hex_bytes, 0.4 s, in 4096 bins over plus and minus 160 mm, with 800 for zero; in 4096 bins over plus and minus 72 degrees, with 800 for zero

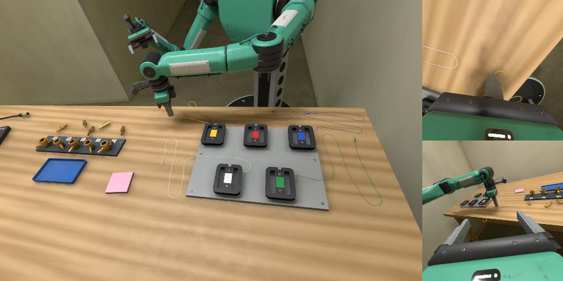R -362 401 980, 36 16 -92, -93 14 -34, 110. L -240 540 663, 1 100 0, -14 0 99, 0. Camera 586, -10 74 67, 99 13 0

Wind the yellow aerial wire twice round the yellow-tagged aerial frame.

8047FE7FF7FF80080000080880991E800800801FFE
